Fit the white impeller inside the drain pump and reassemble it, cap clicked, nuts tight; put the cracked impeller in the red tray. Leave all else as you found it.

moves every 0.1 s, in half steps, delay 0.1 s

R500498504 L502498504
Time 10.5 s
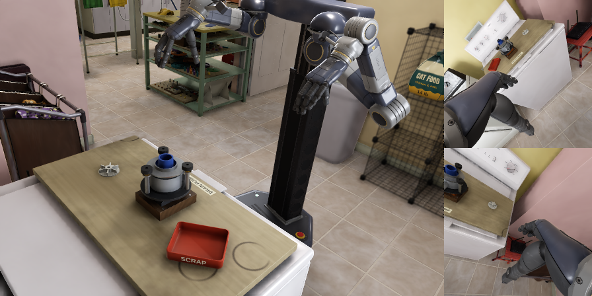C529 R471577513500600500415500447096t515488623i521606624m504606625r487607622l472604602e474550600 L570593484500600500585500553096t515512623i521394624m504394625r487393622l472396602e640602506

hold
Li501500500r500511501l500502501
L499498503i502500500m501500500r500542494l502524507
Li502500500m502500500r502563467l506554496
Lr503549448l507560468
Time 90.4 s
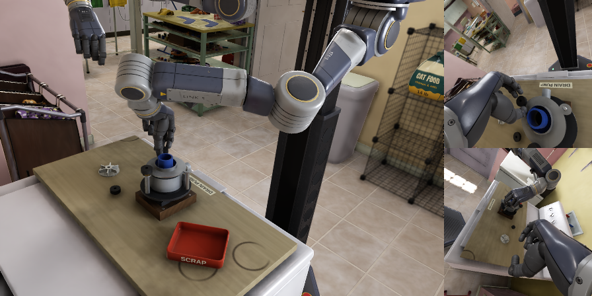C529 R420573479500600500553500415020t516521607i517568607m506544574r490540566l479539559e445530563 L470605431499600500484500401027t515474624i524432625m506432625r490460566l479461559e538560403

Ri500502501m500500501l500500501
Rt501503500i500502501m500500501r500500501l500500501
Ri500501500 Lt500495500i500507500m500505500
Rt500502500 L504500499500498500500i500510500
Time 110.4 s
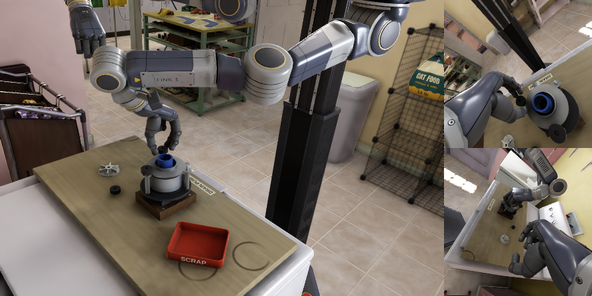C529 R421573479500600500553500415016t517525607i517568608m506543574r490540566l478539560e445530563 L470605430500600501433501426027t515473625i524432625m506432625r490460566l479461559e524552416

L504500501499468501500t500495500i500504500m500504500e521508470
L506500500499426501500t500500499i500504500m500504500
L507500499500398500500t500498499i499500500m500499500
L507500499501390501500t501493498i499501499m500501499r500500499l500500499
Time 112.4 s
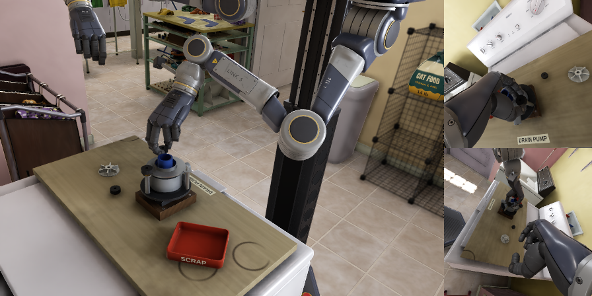C529 R420573480500600500553500415016t517525607i517568608m506543574r490540566l478539560e445530563 L471605430499600500551500586018t515470625i524436625m506437624r490458556l478458551e546583413

hold
L503500497499502499500t501493498i499503499m500501499
L501500499499512499500t500499500i500501500m500501500
L501500499499548499500t499501500i500499500m500499500e534500472
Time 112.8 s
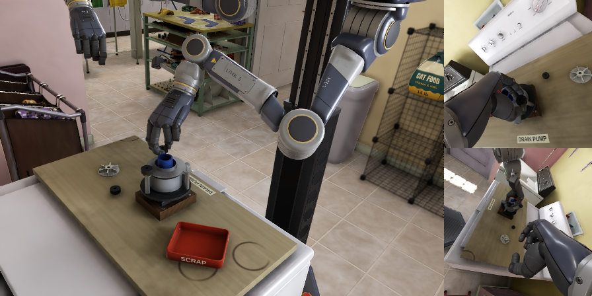C529 R420573479500600500553500415016t517525607i517568608m506543574r490540566l478539560e445530563 L471605430500600500552500585019t516470625i524435625m506437624r490458556l478458551e547583413

L503498497500588500500t500502500i500497500m500497500
L504496499500606500500t500503500i500496500m500496500e573500449
L506496500499608501500
L504496501501608501500t500503500i500499500r500501502l500501502
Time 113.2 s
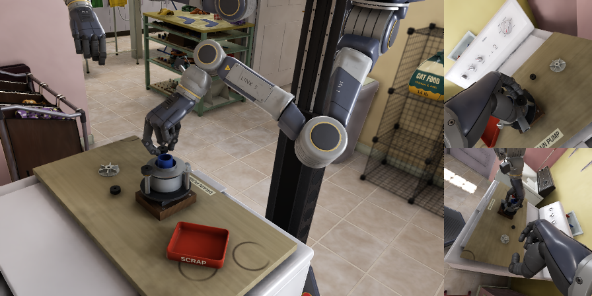C529 R421573479500600500553500415016t517525607i517568608m506543574r490540566l478539560e445530563 L471605430501600499593499536026t516473625i524432625m506434624r490458556l478458551e561582403

L501494501501606501500r500501504l500501503
L500494500501602501500t499501500
L501496499501600501500
L501498499501602501500m500499501r500500502l500500502
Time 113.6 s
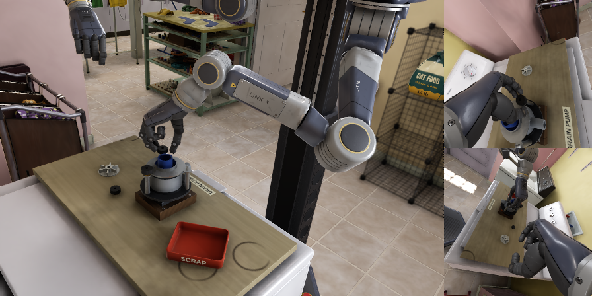C529 R420573479500600500553500415016t517525607i517568608m506543574r490540566l478539560e445530563 L471604430501600499591499459028t515475625i524431625m506433625r490459560l478459554e563576397

L503498500501602501500
L504500501501604501500r500500502e428452505
L501500501500608500500r500500502l500500502
L501502501500610500500r500500502
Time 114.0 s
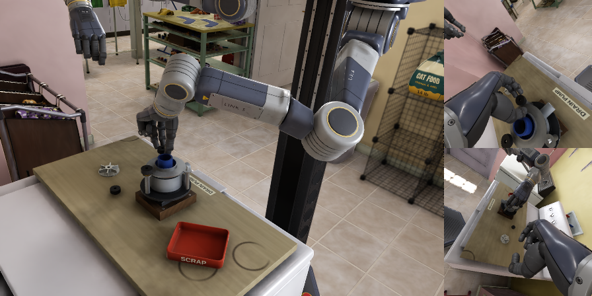C529 R420573479500600500553500415016t517525607i517568608m506543574r490540566l478539560e445530563 L471605430500600500536500407029t515475625i524431625m506432626r490459562l478459556e549566398

L501502501501610501500r500500502
L503504500501608501500r500500502l501500501
L504506499500608500500
L504502499500580500500r500501501
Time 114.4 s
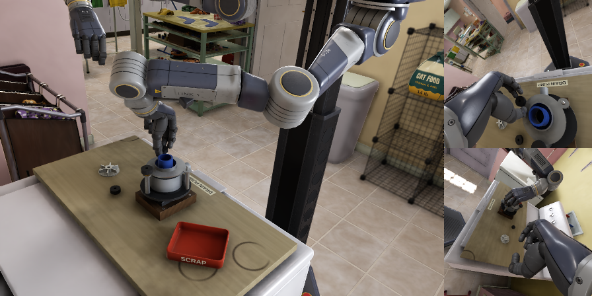C529 R420573479500600500553500415016t517525607i517568608m506543574r490540566l478539560e445530563 L470605430500600501455501411029t515475625i524431625m506432626r490459565l478459557e528554411

L504498501500536500500r500501501l500501501
hold
hold
L506500497l501501501
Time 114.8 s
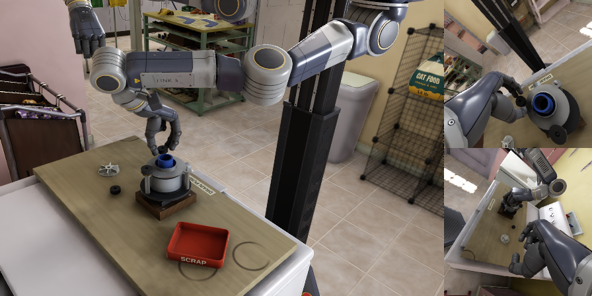C529 R420573479500600500553500415016t517525607i517568608m506543574r490540566l478539560e445530563 L470605430500600501433501426029t515475625i524431625m506432626r490460566l478460558e525552415

hold
Lt500493500i500505500m500506500
L504498501499498501500e499492496
L504498501499486501500t500494500i500505500m500506500
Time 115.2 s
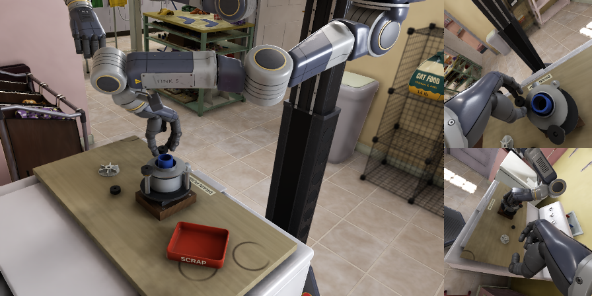C529 R420573479500600500553500415016t517525607i517568608m506543574r490540566l478539560e445530563 L470605430500600501433501426023t515472625i524434626m506435626r490460566l479461559e525552414

L506500500500446500500t500497499i500501500m500502499
L506502500500410500500t501493498i499502499m500504498r500500499l500500499
L506500497500394500500t501488496i499503498m499505497r500500497l500500497e589556433
L504498499500390500500i499504499l501500497
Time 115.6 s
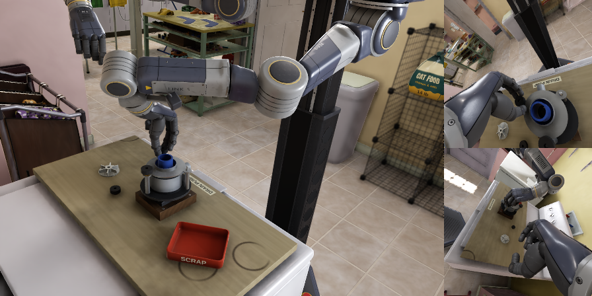C529 R420573479500600500553500415016t517525607i517568608m506543574r490540566l478539560e445530563 L470606430500600500475500403019t515470625i524437625m507436626r490460565l479461559e538560403

L504498501500390500500r500500497
L503498500500392503500t501492498m500507498r500500497l501499498e593552471
L503498500500394503500l500500498
L503500500500394500500r500500497l500500498
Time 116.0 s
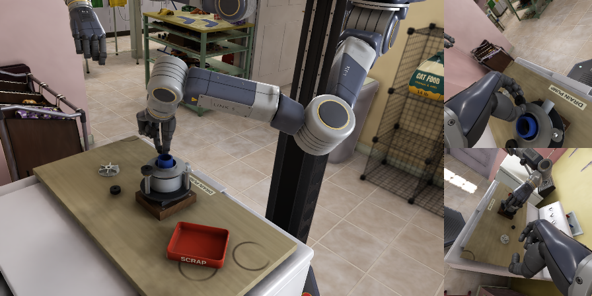C529 R420573479500600500553500415016t517525607i517568608m506543574r490540566l478539560e445530563 L471605430500600499554500416018t516469624i524436625m506435626r490460561l479460555e559572396

L503500500500396500500t500491498l500500498e544552518
L504500499500396500500r500499497l500499498
L503500497500396500500
L503500497500396500500
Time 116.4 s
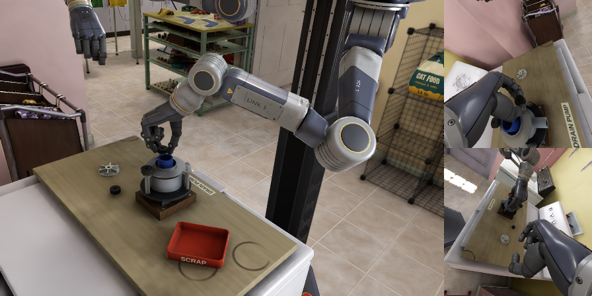C529 R420573479500600500553500415016t517525607i517568608m506543574r490540566l478539560e445530563 L471605430500600500598500480018t516469624i524436625m506435626r490460558l479460553e565582401

L503500497500394500500t499491497r499499499l500499499
L503500497500390500500
L503500497499390499500e422492539
L501498496499394499500r500499499l500499499e417478539
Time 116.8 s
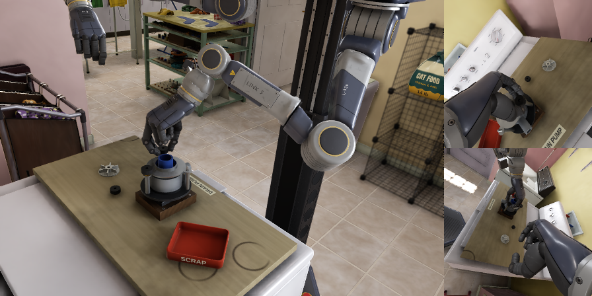C529 R420573479500600500553500415016t517525607i517568608m506543574r490540566l478539560e445530563 L471606431500600501582499557018t516469624i524436625m506436625r490459557l478459552e553584409

L503498497497428500500
L506498497499470501500
Lt499491498i500502499m500504498r500499499
Lt499490497
